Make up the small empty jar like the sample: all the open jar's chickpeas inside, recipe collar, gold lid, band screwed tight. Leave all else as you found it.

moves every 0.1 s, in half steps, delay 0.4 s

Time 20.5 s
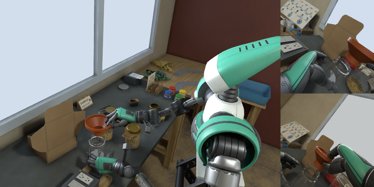C529 R478668460429570496430429500000t515538624i524551625m505551625r490543556l478542551e579675530 L472695441473538589595500530096t515512623i521394624m504394625r487393622l472396602e568681345

R496520500500500500500
R500522500503500510500
R504522500506500515500t502518493m500494497
R510522497508500519500e522510501
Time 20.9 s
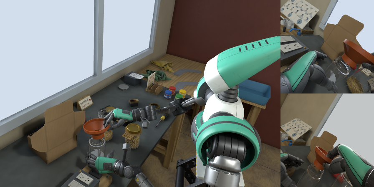C529 R476670459439578489421439505000t515538624i524551625m505551625r490543556l478542551e575675528 L472695441473538589595500530096t515512623i521394624m504394625r487393622l472396602e568681345

R509520495508500519500
R509520495506500515500
R508518497503500510500
R506514497
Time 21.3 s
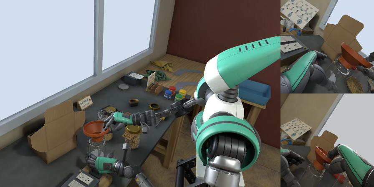C529 R476675459433574492426433503000t515538624i524551625m505552625r490543556l478542551e578677527 L472695441473538589595500530096t515512623i521394624m504394625r487393622l472396602e568681345

R504510498502500502500
R502504498500500502500
R502500500
hold
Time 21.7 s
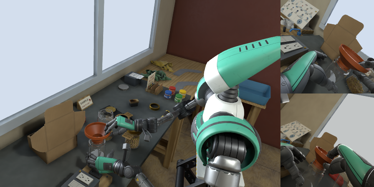C529 R478679458426568495432426501000t515538624i524551625m505552625r490543556l478542551e583679527 L472695441473538589595500530096t515512623i521394624m504394625r487393622l472396602e568681345

hold
Rt501513496i498494498m500496498
Rt500505498i499498499m500498499
Rt500499500i500501500m500501500
